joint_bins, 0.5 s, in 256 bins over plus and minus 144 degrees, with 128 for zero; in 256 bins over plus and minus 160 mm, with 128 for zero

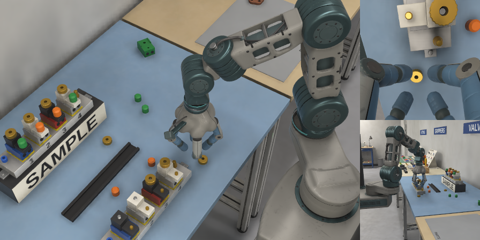R joints 47 -87 3 123 0 54 92, 406 76 96, 0 0 -100, 63 -78 0, 35, tips 0 -27 158, 27 0 157, 0 27 158, -27 0 157. Torso joints 576. Base. Camera -19 742 1149, 37 -52 -77, -82 -57 0

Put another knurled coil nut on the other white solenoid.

130 128 131 134 128 119 110 56 128 128 128 128 128 128 128 128 128 128 128 128 128 128 128 128
